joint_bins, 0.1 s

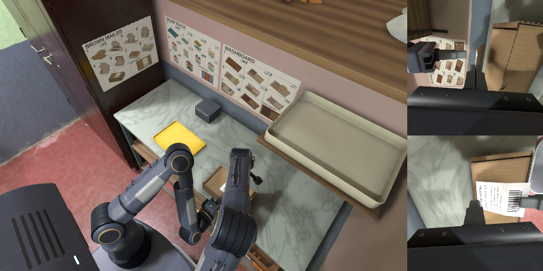R joints -33 47 -10 76 -20 55 -56, 568 -11 949, 22 0 -97, -97 0 -22, 0. L joints -21 70 21 125 31 -107 60, 471 -11 917, 100 1 -7, -7 0 -100, 0. Torso joints 485. Base. Camera 125 -199 1845, 44 41 -80, 69 -73 0

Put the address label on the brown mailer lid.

128 128 128 128 128 128 128 0 128 128 128 128 128 128 128 1 128 128 128 128
